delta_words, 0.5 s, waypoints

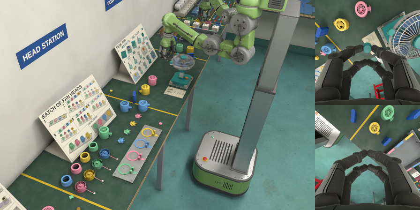R 377 895 2117, 0 100 0, -39 0 92, 0, tips 19 -6 146, 18 7 146, -18 6 146, -18 -7 146. L 87 937 1602, 0 100 0, 82 0 58, 13, tips 18 14 146, 18 -15 145, -18 -5 146, -18 4 146. Base. Camera 1197, 2 64 77, 100 -3 0

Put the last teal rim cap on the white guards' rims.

R right 2 up 1t500503499i500496498m500497499r500504499 L right 2 up 1 tipaway 0 close 13t500480490i500530485m500531480r500469479 B419503504
